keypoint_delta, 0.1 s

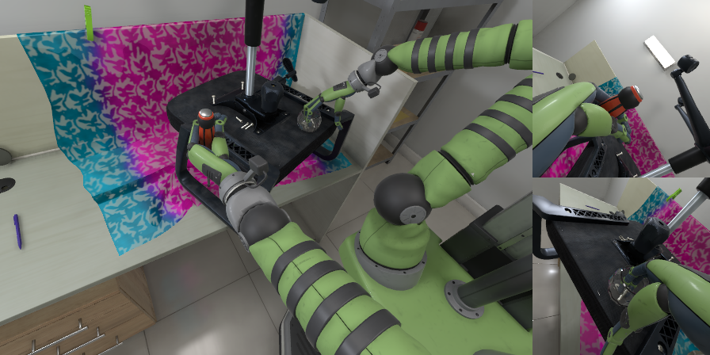R 257 507 691, 3 100 0, -99 3 15, 90, tips 15 -11 143, 23 94 144, 6 93 144. L -56 322 417, 7 0 100, 100 0 -7, 0, tips 16 -41 147, 23 -50 142, 6 -43 143. Camera 785, 8 76 65, 99 -11 0

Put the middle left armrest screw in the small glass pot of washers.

R499499500505499499496500500t501499500i501501500m500501500 L500500500500500500500500500t497473492i498509497m499509495
